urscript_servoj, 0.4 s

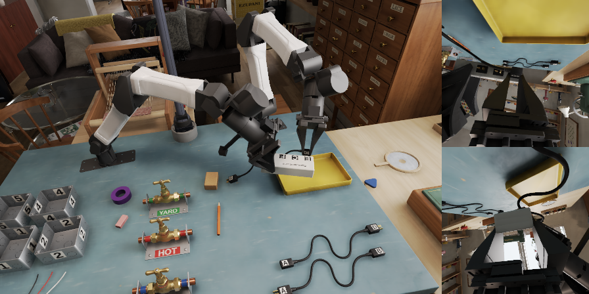R joints 57 45 53 35 83 -5, 378 214 899, 30 67 -68, -91 42 2, 56. L joints -17 -16 126 35 60 -33, 369 325 901, 63 -34 -70, 45 89 -3, 17. Camera 906 -16 1432, -76 13 -63, 23 97 -8
servoj([0.9877, 0.7796, 0.9313, 0.6131, 1.4473, -0.0848]) # right
rq_move(66) # right
servoj([-0.2931, -0.2817, 2.1973, 0.6026, 1.0438, -0.5736]) # left
rq_move(196) # left

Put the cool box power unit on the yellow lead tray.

servoj([0.9877, 0.7797, 0.9282, 0.6131, 1.4472, -0.0848]) # right
rq_move(100) # right
servoj([-0.2919, -0.2817, 2.1924, 0.6038, 1.0471, -0.5718]) # left
rq_move(230) # left
